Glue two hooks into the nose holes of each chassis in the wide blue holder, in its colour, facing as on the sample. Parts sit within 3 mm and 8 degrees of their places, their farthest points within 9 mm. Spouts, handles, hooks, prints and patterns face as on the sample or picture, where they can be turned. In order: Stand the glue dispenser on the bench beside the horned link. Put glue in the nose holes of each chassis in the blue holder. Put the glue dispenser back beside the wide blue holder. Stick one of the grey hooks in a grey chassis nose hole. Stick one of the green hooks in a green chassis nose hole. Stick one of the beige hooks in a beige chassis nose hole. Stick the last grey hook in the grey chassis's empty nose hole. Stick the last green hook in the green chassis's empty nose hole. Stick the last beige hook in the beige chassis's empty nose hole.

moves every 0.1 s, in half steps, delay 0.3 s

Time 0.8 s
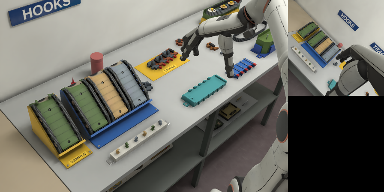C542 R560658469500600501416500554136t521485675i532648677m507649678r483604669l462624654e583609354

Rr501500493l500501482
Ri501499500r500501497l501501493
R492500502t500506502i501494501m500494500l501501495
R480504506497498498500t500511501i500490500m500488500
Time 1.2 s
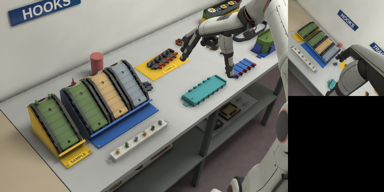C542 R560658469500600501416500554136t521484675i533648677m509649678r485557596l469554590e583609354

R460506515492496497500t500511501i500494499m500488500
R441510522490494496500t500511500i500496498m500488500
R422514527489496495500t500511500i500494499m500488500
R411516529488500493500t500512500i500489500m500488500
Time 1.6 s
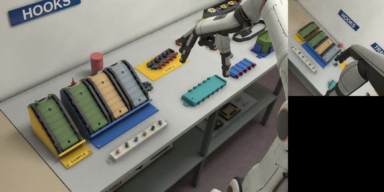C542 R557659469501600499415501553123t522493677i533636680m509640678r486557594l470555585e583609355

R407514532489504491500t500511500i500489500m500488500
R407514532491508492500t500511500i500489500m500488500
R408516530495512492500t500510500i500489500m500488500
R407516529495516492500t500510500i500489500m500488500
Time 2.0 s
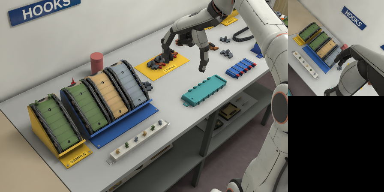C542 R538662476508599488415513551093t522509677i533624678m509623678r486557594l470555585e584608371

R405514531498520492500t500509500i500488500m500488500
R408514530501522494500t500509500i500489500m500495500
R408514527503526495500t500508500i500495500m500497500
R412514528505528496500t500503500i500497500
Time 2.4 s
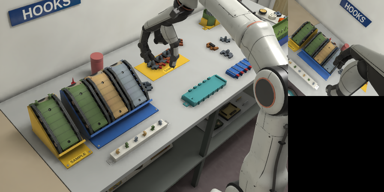C542 R518665483513597482423522560065t522522677i533610678m509606678r486557594l470555585e578610385

R411514529508530498500t500503500
R412514528510530499500t500502499i500497499m500498499r500500499
R412514528511530502500t500502500i500499500m500499500r500499500
R412514528511532505500
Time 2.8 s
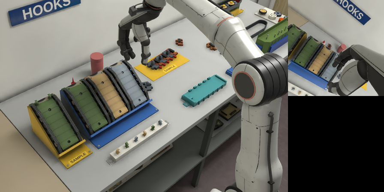C542 R498669489514597481438523575054t522528677i533603678m509604678r486557594l470555585e568613394

R413514526513530506500
R413512526515530507500
R413514526515530510500
R416514525516526512500
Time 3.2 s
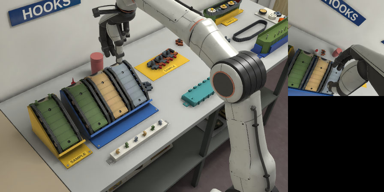C542 R479672495509598485456517588051t522530677i533602678m509603678r486557594l470555584e558618400

R416522525513524513500
R421532524511522512500
R428552521511522509500
R440566517508520505500
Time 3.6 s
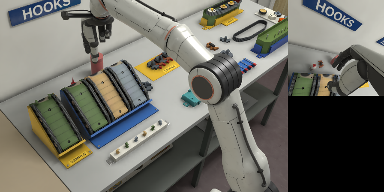C542 R461675501501600493472507596051t522530677i533602678m509603678r486557594l470555584e549623404

R455574512505518503500
R469572509503514502500
R480556506503508502500
R488538504502504501500
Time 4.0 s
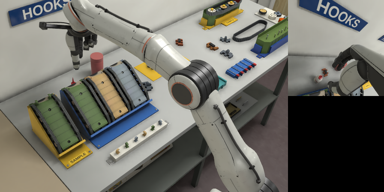C542 R445689506495600499490501599051t522530677i533602678m509603678r486557594l470555584e536633409

R494520501
R498508499
R501500498
hold
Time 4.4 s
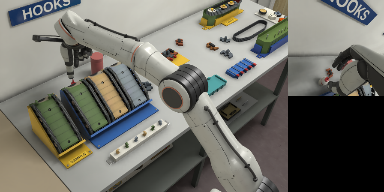C542 R441699507495600500494500600051t522530677i533602678m509603678r486557594l470555584e533637410

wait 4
R504496498
hold
hold
hold
R500514500501506494500
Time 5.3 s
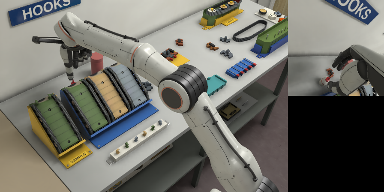C542 R441699507495600500493500600051t522530677i533602678m509603678r486557594l470555584e533636410

R497530501501512487500
R494552499499516478500
R494564499500518474500
R495570497499516478500
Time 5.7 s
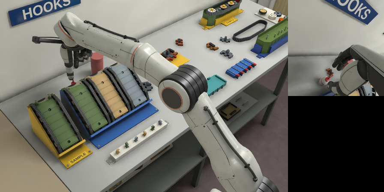C542 R442700507496600500495500600051t522530677i533602678m509603678r486557594l470555584e532637410

R499566494499512483500
R504548498500508488500r500501500
R504534498
R502514497
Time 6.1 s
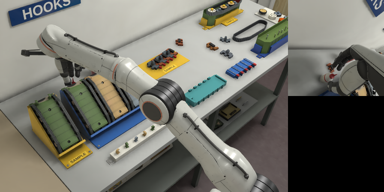C542 R441714507513599499509500600051t522530677i533602678m509603678r486557594l470555584e518658415

R502502497500500500500
hold
hold
Rt500506500i500495500m500495500
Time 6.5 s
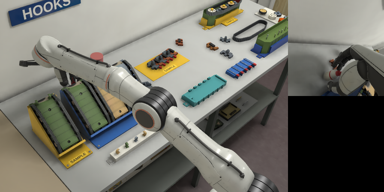C542 R441721506517599499511499599051t522530677i533602678m509603678r486557594l470555584e517660415

hold
Rt500505500i500494500m500495500
Rt500505500i500494500m500495500
Rt500505500i500494500m500495500
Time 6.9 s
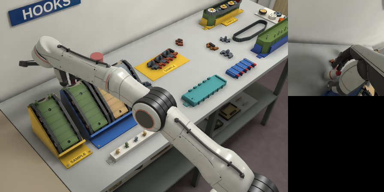C542 R441721506517599499511499599045t522533677i533600678m509600678r486557594l470555584e517661415

Rt499505500i500494500m500495500
R503498499t499505500i500494500m500495500
Rt500501500i500494500m500495500
Ri500500499m500495500
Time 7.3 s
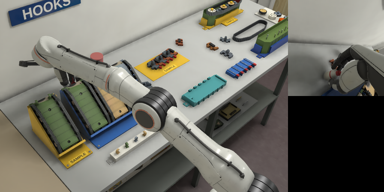C542 R441721506517599499511499599030t522540677i533591678m509593678r486557594l470555584e517661415

Rt501506498i500497499m500499499
Rt501512497i499496498m500498498r500500496l501501497
Rt500512497i499494499l501501496
Rt500510498m500496499r500500496
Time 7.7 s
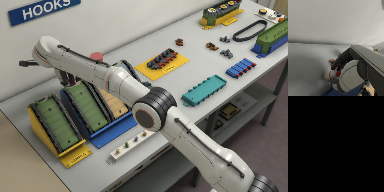C542 R441721506517599499511499599028t521540677i534589678m509589678r486557594l470555584e517661415

Rm500496499r500500496l501501496
R502492501r500500496
R502480501r500501496l501501497
R506460501500494504500r500501496l500501497
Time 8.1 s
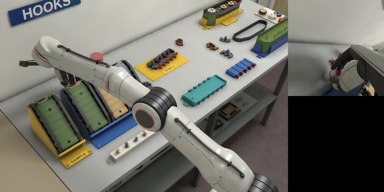C542 R441721506517599499511499599026t521542677i534589678m509590678r486557589l470556580e517661415

R511434502500486512500
R518412504500478519500m500496498r500501496l500501497
R522406507500472523500t501511497i499493498m500495498l500501497
R527404510497470527500t501513497r499501497
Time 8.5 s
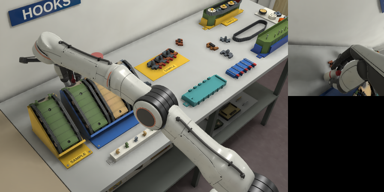C542 R441715507515599499508500600026t521542677i534589679m509590678r486558584l470558576e518659415

R536398511496466528500m500495498r499502498l500501499
R548400514495462530500
R568412516494462525500r500502499
R585434518494466517500
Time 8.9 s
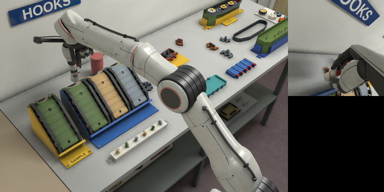C542 R445696508499600499487500599025t521542677i534589678m509590678r486559580l469559573e532638411

R600460518495472511500
R610480517499478506500
R611496515499482502500
R611504515501484498500
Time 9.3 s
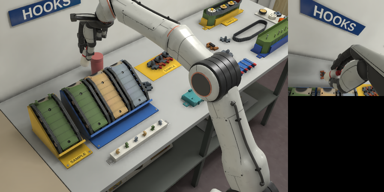C542 R460680511485599494461500592025t521542677i534589678m509590678r486561580l469560572e550624408

R605508514502486497500
R606508512500486496500
R610508512500486496500
R609512511501486494500
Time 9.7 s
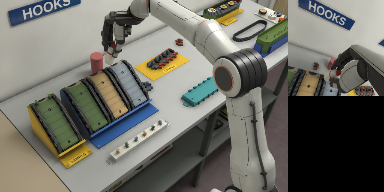C542 R483680515486599493448499586025t521542677i534589678m509590678r486561580l469560572e563618405

R605520509504486493500
R598530509505486492500
R593546506507486488500
R581562503511488486500t500511497
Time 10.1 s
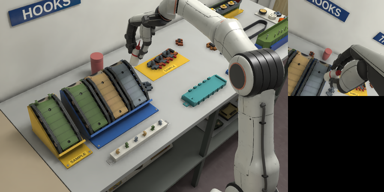C542 R506682518490599493439499580025t521542677i534589678m509590678r486561580l469560572e571615402

R560578498512490484500t500512497
R546592494513492482500t501513497i499492498
R536596492515494483500
R531592491514496485500
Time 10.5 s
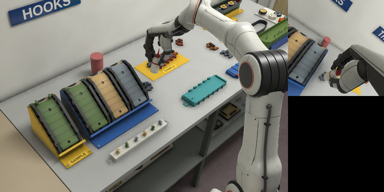C542 R527697519500600501431499573025t521542677i534589678m509590678r486561580l469560572e577614400

R518570494508498491500
R507548497
R501528498
R499518497
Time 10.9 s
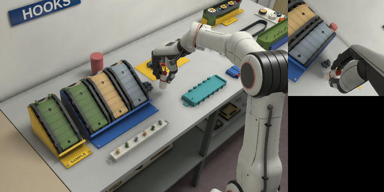C542 R533716519509599509429500570025t521542677i534588679m509590678r486561580l469560572e577614401

hold
hold
hold
R501498498
